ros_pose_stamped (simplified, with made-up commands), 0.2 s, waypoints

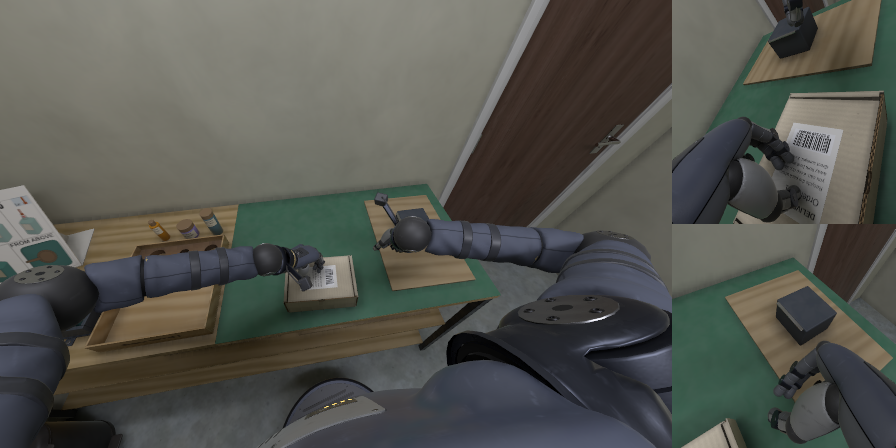R 438 -295 173, 31 36 -88, 36 -90 -24, 16, tips 14 29 124, 19 57 126, 4 62 126, -10 41 60, -22 41 54. L 463 -83 95, -3 -3 -100, -50 87 -1, 25, tips 14 -27 124, 23 -67 125, 6 -67 125, -10 -41 66, -22 -40 59. Base. Camera 121 -28 725, 61 -24 -76, -37 -93 0
right_pose: {position: {x: 0.4376, y: -0.2951, z: 0.1731}, orientation: {x: -0.957, y: -0.157, z: -0.187, w: 0.159}}
right_gripper: {position: 0.0155}
right_thumb: {thumb_x: 0.0140, thumb_y: 0.0287, thumb_z: 0.1244}
right_index: {index_x: 0.0186, index_y: 0.0570, index_z: 0.1262}
right_middle: {middle_x: 0.0044, middle_y: 0.0615, middle_z: 0.1258}
right_ring: {ring_x: -0.0103, ring_y: 0.0410, ring_z: 0.0596}
right_little: {little_x: -0.0216, little_y: 0.0406, little_z: 0.0544}
left_pose: {position: {x: 0.4632, y: -0.0830, z: 0.0951}, orientation: {x: 0.259, y: -0.966, z: 0.012, w: 0.017}}
left_gripper: {position: 0.0250}
left_thumb: {thumb_x: 0.0144, thumb_y: -0.0267, thumb_z: 0.1240}
left_index: {index_x: 0.0235, index_y: -0.0668, index_z: 0.1250}
left_middle: {middle_x: 0.0062, middle_y: -0.0666, middle_z: 0.1246}
left_ring: {ring_x: -0.0100, ring_y: -0.0407, ring_z: 0.0663}
left_little: {little_x: -0.0216, little_y: -0.0395, little_z: 0.0595}
base: {forward: 0.0000, left: 0.0000, turn_left: 0.000}

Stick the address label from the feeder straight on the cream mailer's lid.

right_pose: {position: {x: 0.4380, y: -0.2960, z: 0.1727}, orientation: {x: -0.957, y: -0.157, z: -0.186, w: 0.158}}
right_gripper: {position: 0.0156}
right_thumb: {thumb_x: 0.0139, thumb_y: 0.0289, thumb_z: 0.1243}
right_index: {index_x: 0.0195, index_y: 0.0576, index_z: 0.1259}
right_ring: {ring_x: -0.0105, ring_y: 0.0412, ring_z: 0.0595}
right_little: {little_x: -0.0212, little_y: 0.0405, little_z: 0.0542}
left_pose: {position: {x: 0.4546, y: -0.0861, z: 0.1020}, orientation: {x: 0.261, y: -0.965, z: 0.011, w: 0.019}}
left_thumb: {thumb_x: 0.0153, thumb_y: -0.0267, thumb_z: 0.1250}
left_middle: {middle_x: 0.0063, middle_y: -0.0676, middle_z: 0.1260}
left_ring: {ring_x: -0.0100, ring_y: -0.0407, ring_z: 0.0664}
left_little: {little_x: -0.0211, little_y: -0.0396, little_z: 0.0587}
base: {forward: 0.0001, left: 0.0000, turn_left: 0.000}
